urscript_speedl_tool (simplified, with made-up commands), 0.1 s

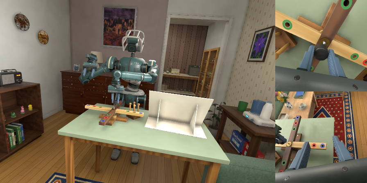R -383 172 1102, 7 64 -76, -100 0 -9, 52. L -139 338 996, 1 100 1, -100 1 -7, 30. Base. Camera 1264, 2 24 97, 100 -9 0

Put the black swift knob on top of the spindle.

right: speedl(in_tool([0.000, 0.000, 0.000, 0.00, 0.00, 0.00]), a=5)
right: rq_move(135)
left: speedl(in_tool([0.002, 0.019, 0.002, -0.04, -0.06, 0.12]), a=5)
left: rq_move(255)
set_base([0.000, 0.000, 0.00])
